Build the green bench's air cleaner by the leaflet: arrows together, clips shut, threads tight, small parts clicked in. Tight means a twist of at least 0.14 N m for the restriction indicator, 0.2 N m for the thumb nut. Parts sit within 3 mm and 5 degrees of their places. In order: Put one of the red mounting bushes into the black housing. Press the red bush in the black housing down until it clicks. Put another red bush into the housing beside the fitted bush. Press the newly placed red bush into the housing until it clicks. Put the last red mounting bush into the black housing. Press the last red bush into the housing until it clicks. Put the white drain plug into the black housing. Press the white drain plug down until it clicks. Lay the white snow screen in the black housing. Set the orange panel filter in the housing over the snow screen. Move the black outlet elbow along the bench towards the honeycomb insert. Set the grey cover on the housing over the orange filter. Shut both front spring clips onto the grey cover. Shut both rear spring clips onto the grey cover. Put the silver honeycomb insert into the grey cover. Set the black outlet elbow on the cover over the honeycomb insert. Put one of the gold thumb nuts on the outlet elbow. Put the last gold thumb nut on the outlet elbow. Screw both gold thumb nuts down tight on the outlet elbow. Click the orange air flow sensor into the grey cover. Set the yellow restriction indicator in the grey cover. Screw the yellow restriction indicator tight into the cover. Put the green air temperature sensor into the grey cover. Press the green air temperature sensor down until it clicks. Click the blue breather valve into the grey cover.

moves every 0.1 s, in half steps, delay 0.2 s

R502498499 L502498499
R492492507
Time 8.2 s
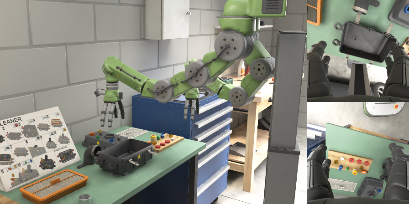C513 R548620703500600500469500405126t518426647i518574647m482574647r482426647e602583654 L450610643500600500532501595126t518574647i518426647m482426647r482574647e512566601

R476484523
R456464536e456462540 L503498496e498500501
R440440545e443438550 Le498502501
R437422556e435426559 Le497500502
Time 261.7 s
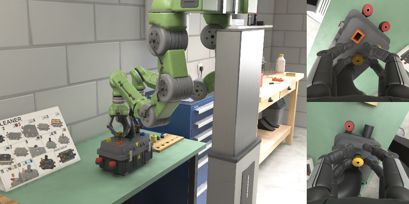C513 R479625673500600499594500467016t519486647i518517647m482520647r482479647e550574647 L457625636500600500400500499009t518514644i518488643m482481646r482519646e499585575

R506498497500524500500t500528483i500461475m500456474r500543475 L497496500501522501500t500477484i500530477m500548464r500454465
R508498497500546500500t500527483i500463473m500455469r500546469 L494496506501542501500t500483489i500523485m500541474r500461474
R510498499500556500500t500518489i500474483m500462477r500539477 L494496509501552501500t500489493i500515491m500533481r500468482
R511498500500554500500t500512493i500483490m500471485r500530484 L494496509501550501500t500495497i500508496m500526488r500476488
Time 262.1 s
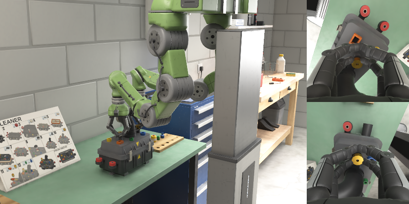C513 R479625672500600500589500455000t518495642i518504642m482515645r482484646e551574647 L457625634500600500401500511000t518507641i518498638m482484644r482513644e499585574

R510498504500536500500t500505497i500492496m500481492r500521491 L499496510500534500500t500502500i500499501m500517494r500485494
R514500511500516500500t500498500i500501500m500496498r500508497 L506494514t500508502i500490504m500503499r500498499
Rt500492503i500509504m500504502r500499501 Lt500513504i500481507m500494502r500507502
Rt500493502i500509503m500503501 Lt500503501i500494502m500506497r500496498
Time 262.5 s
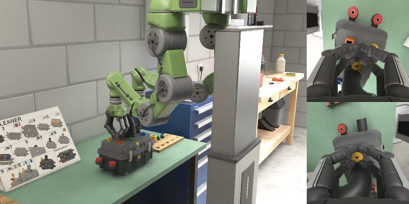C513 R479625670500600500572500430000t518494643i518505642m482508644r482488645e551576646 L455625634500600499408501538000t518510641i518497639m482488644r482510643e498583575

Rt500501500i500500499m500495498r500508497 Lt500481490i500524485m500530482r500471483
Rt500514493i500481490m500478489r500525488 Lt500464476i500545462m500548461r500453461
Rt500526485i500465477m500463476r500540474 L507496510503500500500t500469478i500540465m500549458r500452458
R510500510t500524483i500467475m500460471r500544469 L509492514t500476483i500532473m500545462r500456462
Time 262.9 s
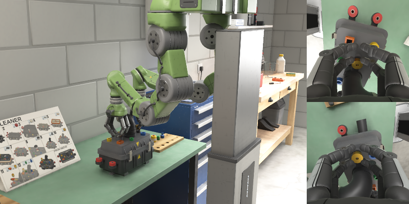C513 R480625671499600500571500430004t518490644i518510643m482513645r482484646e552576646 L455625634500600499408500538000t518508640i518498638m482487643r482512643e498583575

R511492511t500513491i500481487m500473483r500531481 L510480521t500486492i500520487m500528480r500476481
R514484514t500493501i500505501m500499498r500505497 L510472521t500506503i500494504m500502500r500502501
R514474514t500479504i500522506m500516503r500488502 L510466521t500520507i500475510m500482507r500523508
R516470513t500479504i500524507m500517503r500486502 L510460521t500520506i500473509m500478506r500528508
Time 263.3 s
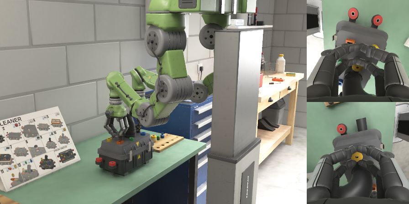C513 R479625670500600500571500430000t518494642i518504640m482507644r482489644e552576646 L455626633500600499408501538000t518508640i518498637m482493640r482502639e499583574

R513480507t500486503i500518505m500517502r500485502 L509466520t500513504i500480506m500478505r500531507
R503488506t500496501i500507501m500507501r500493501 L506472523m500491501r500529505
Rt500501500i500501500m500501500r500499500 L499490513t500499500i500499500m500499500r500512501
Rt500501500 Li500501500m500503500r500497500
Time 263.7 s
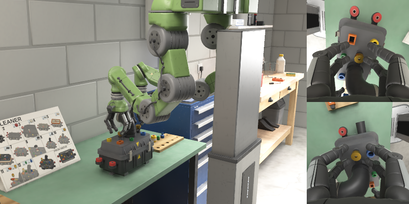C513 R482620672500600500571500429037t518473646i518526647m482525646r482475646e552574646 L456620635500600500408500539037t518527646i518474647m482472647r482526647e498581576

Rt500501500i500499500 Lm500503500r500492499
Rt500501500r500501500 Lt500499500r500493499
Ri500499500 Li500501500
Ri500499500 Lt500499500i500501500m500501500r500498500
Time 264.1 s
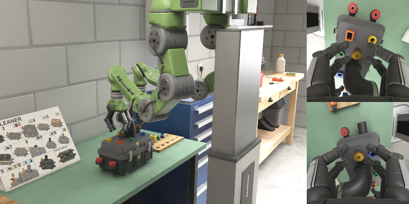C513 R480620673500600500571500430036t518474646i518526647m482525646r482475646e551574647 L456620637500600500408500539036t518526646i518474647m482474647r482528647e498580576

R503500500 L503500500i500501500
R503500500t500501500i500499500 L503500500t500499500i500501500r500499500
Li500501500m500501500r500499500
L503498497i500501500
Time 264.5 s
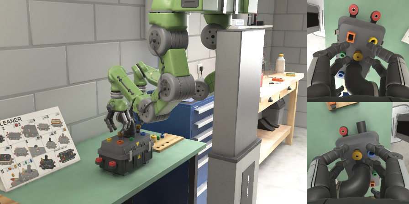C513 R481619672500600500571500430034t518475646i518525647m482525646r482476646e551574646 L456619636500600500408500539034t518525646i518475647m482475647r482525647e498580576

hold
hold
L504506501500494500500
L507514504500486500500
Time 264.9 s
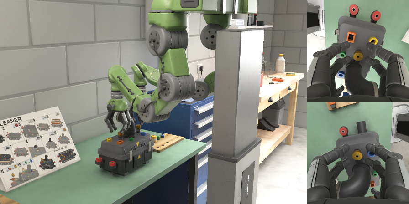C513 R481619672500600500571500430033t518476646i518524647m482525646r482476646e552574646 L456619636500600500408500538032t518525646i518476647m482476647r482524647e498580575

L507518504500484500500
L504516501500484500500
L504516499500484500500
L504514499500484500500
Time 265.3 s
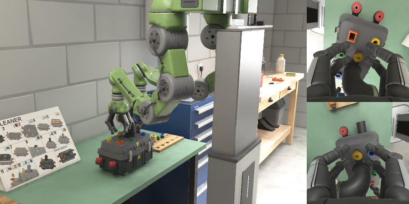C513 R481619672500600500571500430033t518476646i518524647m482525646r482476646e552574646 L457622636500600500405500530032t518525646i518476647m482476647r482524647e498582575

L504508499500490500500
hold
hold
hold
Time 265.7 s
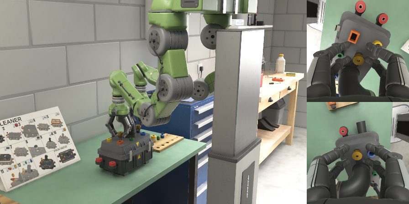C513 R481619672500600500571500430033t518476646i518524647m482525646r482476646e552574646 L458625636500600500402500522032t518525646i518476647m482476647r482524647e499584575

hold
hold
L500500500
L499500501
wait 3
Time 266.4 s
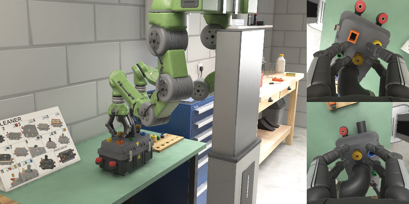C513 R481619672500600500571500430033t518476646i518524647m482525646r482476646e552574646 L457625637500600500402500522032t518525646i518476647m482476647r482524647e499584575

L503498497500494500500t500495501i500506500m500506500r500494500
L503498497500492500500t500490501i500511500m500511500r500489500
L501500496500498500500t500496499i500507498m500507498r500493498
L500500497500506500500t500483492i500526488m500527487r500473488
Lt501470481i500542471m500546468r500454469
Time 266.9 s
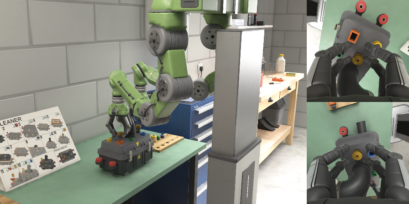C513 R481619672500600500571500430033t518476646i518524647m482525646r482476646e552574646 L457625637500600500402501519023t518520647i518480647m482480647r482521647e499584575

L501498499501506501500t501463473i500547458m500555451r500445452
Re499502501 L499498501501522501500t500474481i500534471m500553457r500447457e500490500
L496496504500542500500t500479486i500526480m500547466r500453467
L496494510500552500500t500485490i500519486m500539475r500460475
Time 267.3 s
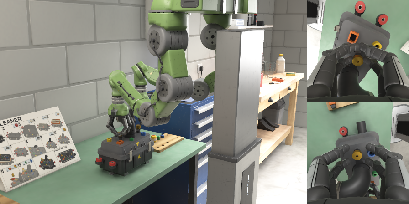C513 R481619672500600500571500430033t518476646i518524647m482525646r482476646e552574646 L457625636500600499402500522000t519508641i518499638m482483645r482517645e499584575

L497496511503550500500t500491495i500512493m500532483r500468483
L501496513503534500500t500498498i500503498m500524489r500476489
L506496508t500504500i500495502m500515494r500485494
Lt500511503i500486506m500506498r500495499
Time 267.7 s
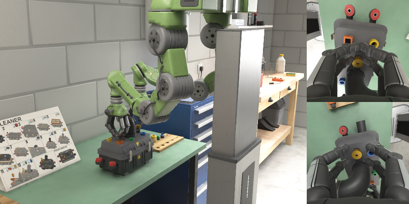C513 R480619672500600500571500430033t518476646i518524647m482525646r482476646e551574646 L455625636500600499414500551000t519508641i518499639m482485645r482517645e498582575

Lt500512504i500483507m500502500r500498500
Lt500493497i500509495m500525488r500474488
L506498506t500471483i500537473m500545468r500453468
Lt500463474i500546458m500554452r500445452
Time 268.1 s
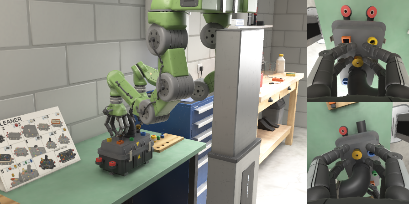C513 R481619672500600500571500430033t518476646i518524647m482525646r482476646e551574646 L455625636500600500417500556015t519518644i518487644m482483646r482519646e498581576

L504494504t500474480i500533467m500552455r500447455
L504486504t500486491i500519485m500540474r500459474
Re500492500 L504480504t499507503i500492505m500512495r500487495e499498504
L504472504t499520507i500474510m500494501r500505501
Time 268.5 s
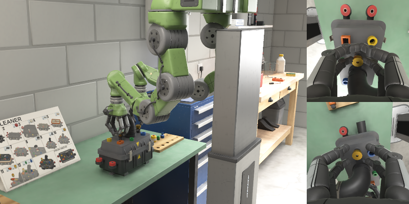C513 R481619672500600500571500430033t518476646i518524647m482525646r482476646e552574646 L455625637500600500417500556000t519508639i518499636m482484645r482517645e498581576

L504466504t500520507i500473510m500492501r500507501
L503472500t500513504i500480506m500492501r500507501
L503488497t500503501i500493502m500495501r500504501
Lt500499500i500499500m500499500r500501500
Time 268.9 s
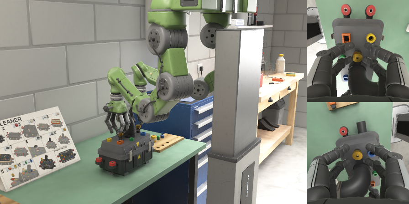C513 R481619672500600500571500430033t518476646i518524647m482525646r482476646e552573646 L455621637500600500417500556028t518524645i518480645m482480646r482520646e498580576

L500498500i500501500
L500498500t500498500
Li500502500
L504502499500490500500
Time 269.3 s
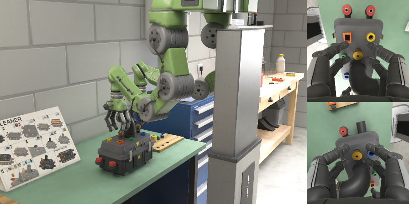C513 R481619672500600500571500430033t518476646i518524647m482525646r482476646e552573646 L455620637500600500417500556037t518527646i518473647m482475646r482524647e498579577

L508508497500464500500t500499500
L513514496500438500500
L513516496500424500500
L513516496500422500500t500499500i500501500
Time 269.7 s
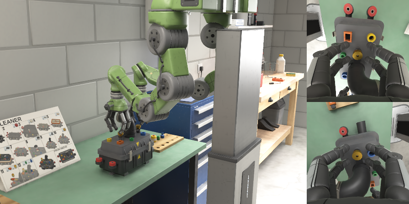C513 R481619672500600500571500430033t518476646i518524647m482525646r482476646e552573646 L456620637500600500412500547034t518525646i518475647m482476646r482524647e498580576

L513516499499422499500
L511514500500432500500
L508508500500460500500
hold
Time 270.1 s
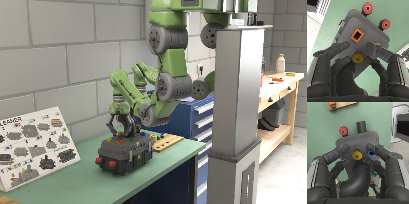C513 R481619672500600500571500430033t518476646i518524647m482525646r482476646e552573646 L458624637500600500400500494032t518524646i518476647m482476646r482524647e499585575

L501498499
hold
L501498499500498500500t500497500i500504500m500503500r500496500
L501498499500494500500t500492500i500510500m500509500r500490500
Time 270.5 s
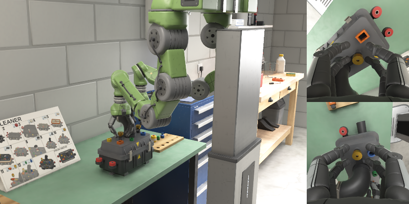C513 R481619672500600500571500430033t518476646i518524647m482525646r482476646e552573646 L459625637500600500403500476032t518524646i518476647m482476646r482524647e499586575

L501498499500494500500t500498500i500504499m500503499r500497499
L501500499500500500500t500486495i500522491m500522492r500478491
L501500499500506500500t500472485i500540475m500541476r500459475
Lt500461473i500550457m500554456r500446455
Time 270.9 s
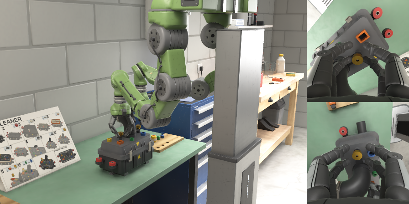C513 R481619672500600500571500430033t518476646i518524647m482525646r482476646e552573646 L459625637500600500404500473020t518519646i518483646m482480646r482519647e499586575

L501498499500508500500t500471479i500537467m500553455r500447454
L499496499500526500500t500477484i500529477m500548465r500452464
L494496497501544501500t500483489i500522484m500542473r500457472
L493498499501552501500t500489493i500514491m500535481r500464480
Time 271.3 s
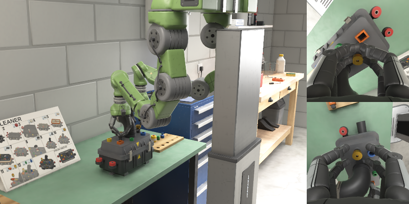C513 R481619672500600500571500430033t518476646i518524647m482525646r482476646e552573646 L459625637500600500402500480000t518508641i518499638m482483645r482517645e499586575

L494498500501548501500t500496496i500506496m500527487r500472486
L499498499500528500500t500502500i500498501m500518493r500481492
L500498497500510500500t500508503i500488505m500509497r500490497
Lt500512504i500482507m500501499r500497499
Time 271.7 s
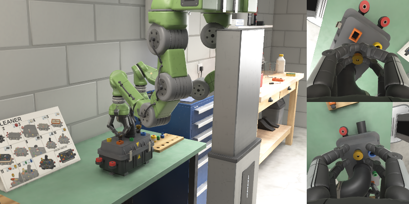C513 R481619672500600500571500430033t518476646i518524647m482525646r482476646e552573646 L457625637500600500401500512000t518510641i518498639m482483646r482518646e499585575

Lt500499499i500500499m500518492r500481492
Lt500477487i500530480m500541475r500459475
Lt500462474i500547458m500554454r500446453
Lt500472480i500535468
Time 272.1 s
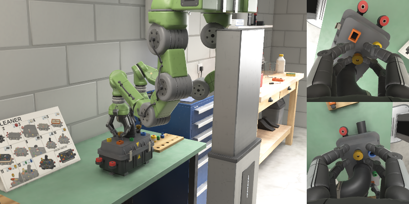C513 R481619672500600500571500430033t518476646i518524647m482525646r482476646e552573646 L457625637500600500401500514008t518515643i518490642m482482645r482518646e499584575

Lt500476482i500531472m500552457r500448456
Lt500487492i500518488m500540475r500460474
Lt500507503i500492505m500514495r500486495
Lt500519506i500475509m500496501r500504501
Lt500519506i500474509m500494501r500506501
Lt500512504i500481506m500495501r500506501
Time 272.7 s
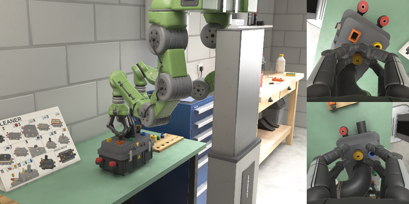C513 R481619672500600500571500430033t518476646i518524647m482525646r482476646e552573646 L457625637500600500401500514000t519509640i518498638m482482645r482517645e499585575

Lt500503501i500493502m500496501
Lt500499500i500499500m500499500r500501500
Lt500498500i500501500r500499500
Li500502500m500501500
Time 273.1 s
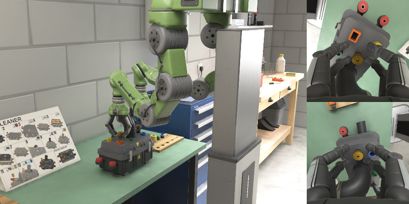C513 R481619672500600500571500430033t518476646i518524647m482525646r482476646e552573646 L457625637500600500401500514036t519526646i518474647m482476647r482524647e499584575

Lt500498500
R504500499500502500500 L501498499500506500500i500502500
R506508500500506500500 L499498499500528500500
R507516501500508500500 L496500499500540500500
R506516500500510500500 L497500497500528500500
R504516499500510500500 Lt500499501i500501500
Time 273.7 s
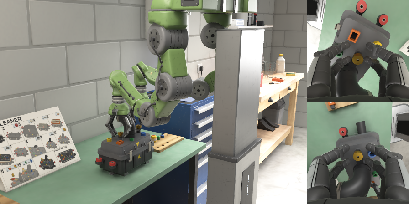C513 R481620672500600500570500428033t518476646i518524647m482525646r482476646e552574646 L457625637500600500402500522031t519524646i518476647m482477647r482523646e499584575

R501516499500510500500
R503514497500510500500 Lt500499500
hold
hold
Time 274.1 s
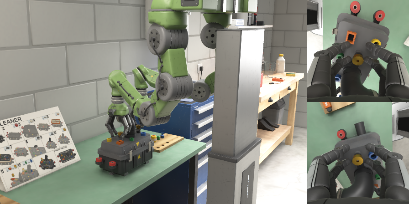C513 R482624672500600499565499424033t518476646i518524647m482525646r482476646e553576646 L457625636500600500406500534030t519523647i518477647m482477647r482523646e498584575

R501500499
hold
R501500499500498500500t500503500i500496500m500496500r500503500 Lt500497500i500504500m500504500r500496500
R501498501500494500500t500508500i500491500m500491500r500509500 L501498499500494500500t500491500i500505500m500505500r500495500
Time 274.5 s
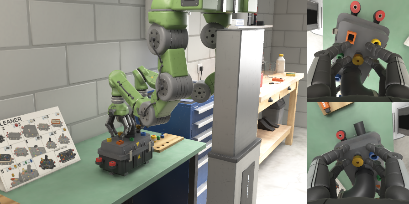C513 R482625672500600500562500422033t518476646i518524647m482525646r482476646e553576646 L457625636500600500406500534029t519523646i518477647m482477647r482523646e499584575

R501498501500492500500t500511500i500489500m500489500r500511500 L501498499500492500500t500496500i500505500m500505500r500495500
R501498499501500501500t500507498i500488496m500488496r500512496 L501498499500500500500t500496500i500506500m500501500r500501500
R503500497501506501500t500519491i500470484m500469484r500531484 L501500499500506500500t500497500i500505500m500500499r500501500
R503500497500506500500t500530480i500457466m500452464r500548464 L501500499500506500500t500493498i500511496m500512496r500487496
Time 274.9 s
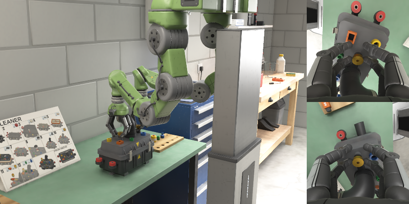C513 R482625673500600499565499424018t518483646i518517647m482519647r482481647e553576646 L457625637500600500405500531019t519516646i518481647m482480647r482520647e498584575

R503498497500510500500t500532476i500459462m500447453r500554453 L500500500500510500500t500479489i500529483m500533483r500465483
R504496496500532500500t500525481i500468472m500450459r500551459 L497498500501530501500t500467478i500544465m500550465r500449464
R506496491500552500500t501519486i500475481m500455469r500545468 L494498503501552501500t500470477i500539465m500553457r500446456
R506496489500562500500t501513491i500482488m500462477r500539476 L494498503500562500500t500477483i500531475m500547466r500452465
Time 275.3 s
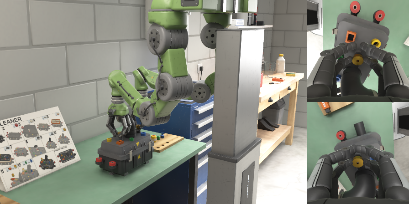C513 R482625672500600500560500420000t518493641i518501639m482517645r482483645e553577646 L456625637500600499407500538000t519507643i518496641m482482646r482518646e498583576

R504496490500558500500t500507496i500490494m500469484r500532484 L496496504500554500500t500483488i500523484m500540475r500459474
R503498494500536500500t500501499i500498499m500477490r500524490 L499496501501532499500t500489493i500516490m500533483r500466482
R504498499t500494502i500508503m500486495r500514495 Lt500495497i500507496m500525489r500475489
Rt500488504i500517506m500497499r500504499 L501498499501502501500t500502500i500498501m500516494r500484494
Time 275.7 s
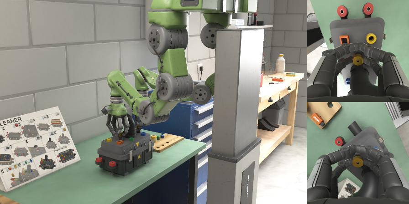C513 R483625671500600500528500404000t519491641i518501639m482518646r482482646e554578645 L455625638500600499426501568000t519506642i518497640m482483645r482517646e498582576

Rt500491503i500514505m500495498r500506498 Lt500509502i500489504m500506498r500494498
Rt500513493i500484491m500469484r500531484 Lt500509503i500487505m500504499r500496499
R506500500t500533479i500458468m500451464r500550463 Lt500503501i500495502m500510497r500490497
Rt500535475i500455460m500446453r500555452 Lt500481491i500525486m500534482r500465482
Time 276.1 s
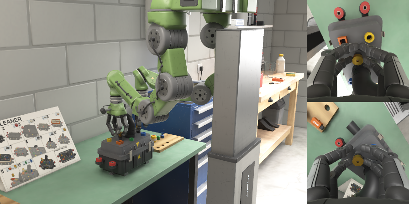C513 R482625670500600500522500402017t518481645i518514644m482519646r482481647e554578645 L455625638500600500430500571000t519510643i518494642m482482646r482518646e498582576

Rt500525482i500468472m500448456r500553455 Lt500465477i500545463m500551460r500449460
Rt500521485i500472477m500450461r500550460 Lt500467475i500542459m500555453r500446453
Rt500511493i500484489m500461476r500539475 Lt500481487i500527478m500544471r500457471
Rt500493503i500508504m500485494r500514494 Lt500503500i500499500m500518493r500484493
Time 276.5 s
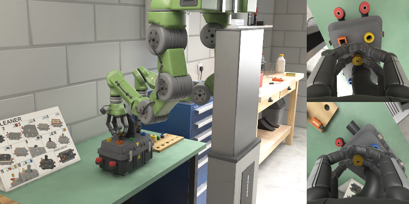C513 R482625670500600500522500402000t518493639i518501637m482517645r482484645e554579645 L455625638500600500430500571000t519506641i518497640m482482646r482516646e498582576

Rt500481507i500525510m500504501r500496501 Lt500519506i500478508m500497501r500504501
Rt500481506i500526509m500506501r500494501 Lt500519506i500476508m500495501r500506501
Rt500488504i500519506m500506501r500495501 Lt500514504i500481506m500494501r500506501
Rt500497501i500506501r500496500 Lt500504501r500505500
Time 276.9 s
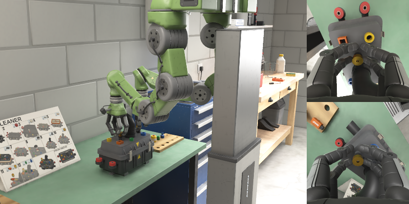C513 R482625670500600500522500402019t518480644i518515644m482519646r482480646e554578645 L455625638500600500430500571013t519517644i518488643m482481646r482519646e498582576

Rt500501500m500501500r500499500 Li500499500m500499500r500501500
Rt500502500i500499500 Lt500499500
Rt500502500i500498500m500499500r500501500 Li500501500
Rr500501500 Lt500499500
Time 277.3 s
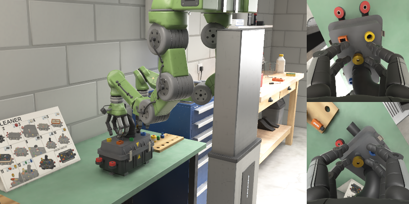C513 R483625671500600500522500402036t518474646i518526647m482523646r482476647e554578645 L455625638500600500430500572034t519525646i518475647m482477647r482524647e498582576

Rt500501500 Lt500499500i500501500
Rt500501500i500499500 Li500501500
Lt500499500
R500500500t500501500i500499500 Lt500499500i500501500
Rt500501500i500499500 Li500501500
R500498500i500499500
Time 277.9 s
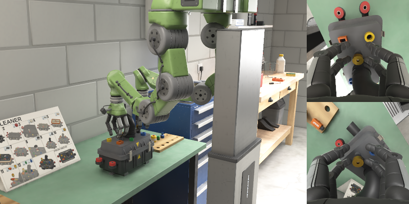C513 R483625670500600500522500403032t518476646i518524647m482523646r482477647e554578645 L455625638500600500430500571031t519523646i518476647m482477647r482523647e498582576

hold
hold
L506498497500478500500
L508498494500442500500
L513498493500418500500
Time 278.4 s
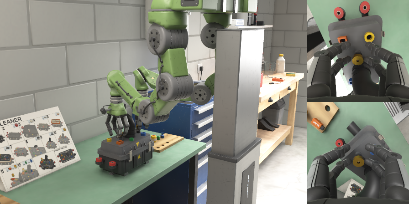C513 R483625671500600500522500403030t518477646i518523646m482523646r482477647e554578645 L455625638500600500430500571029t519523646i518477646m482477647r482523647e498582576

L513498493500412500500
L516500496499410499500
L516500498499410499500
L513500499500432500500
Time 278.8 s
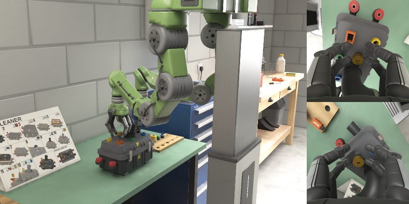C513 R483625671500600500522500403030t518477646i518523646m482523646r482477647e554578645 L457625637500600500404500529029t519523646i518477646m482477647r482523647e499584575

L507498499500468500500
L501498499
hold
Rt500499500 L501500499500500500500m500501500
